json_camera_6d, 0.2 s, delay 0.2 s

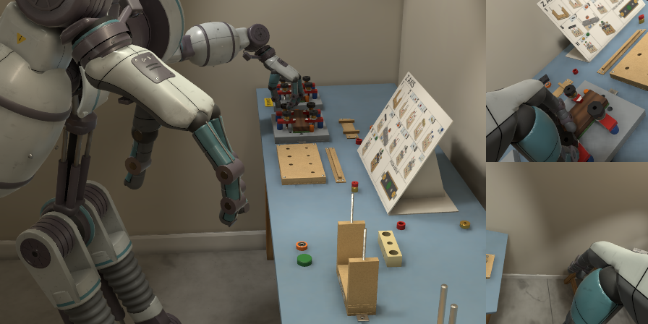R -69 30 755, 5 90 43, 85 19 -50, 119, tips 21 -14 152, 30 130 154, 6 130 155. L 149 -206 2331, 2 91 42, -95 -11 29, 22, tips 22 -33 153, 34 -74 154, 9 -77 154. Base. Camera 1696, -3 -91 -42
{"right": {"position": [-0.069, 0.030, 0.755], "rotation": [0.531, -0.384, 0.756, 0.846, 0.190, -0.497], "gripper": 0.119, "thumb": [0.021, -0.014, 0.152], "index": [0.030, 0.130, 0.154], "middle": [0.006, 0.130, 0.155]}, "left": {"position": [0.149, -0.206, 2.331], "rotation": [-0.305, 0.410, -0.860, -0.952, -0.109, 0.286], "gripper": 0.022, "thumb": [0.022, -0.033, 0.153], "index": [0.034, -0.074, 0.154], "middle": [0.009, -0.077, 0.154]}, "base": [0.000, 0.000, 0.000]}

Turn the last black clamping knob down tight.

{"right": {"position": [-0.069, 0.030, 0.755], "rotation": [0.531, -0.384, 0.756, 0.846, 0.190, -0.497], "gripper": 0.119, "thumb": [0.021, -0.014, 0.152], "index": [0.030, 0.130, 0.154], "middle": [0.006, 0.130, 0.155]}, "left": {"position": [0.148, -0.206, 2.331], "rotation": [-0.565, 0.355, -0.745, -0.825, -0.223, 0.520], "gripper": 0.007, "thumb": [0.022, -0.055, 0.147], "index": [0.032, -0.064, 0.151], "middle": [0.008, -0.066, 0.150]}, "base": [0.000, 0.000, 0.000]}
